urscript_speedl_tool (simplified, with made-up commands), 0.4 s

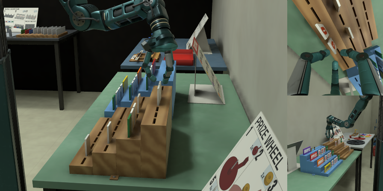R 58 300 1150, 0 100 1, -40 -1 92, 33, tips 0 -25 152, 22 12 152, -22 13 153. Base. Camera 519, 0 30 95, 100 1 0

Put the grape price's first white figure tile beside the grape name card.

speedl(in_tool([0.026, -0.039, 0.040, 0.00, 0.00, 0.00]), a=5)
rq_move(197)
set_thumb([0.000, 0.000, 0.000])
set_index([0.000, 0.000, 0.000])
set_middle([0.000, 0.000, 0.000])
set_base([0.000, 0.000, 0.000])
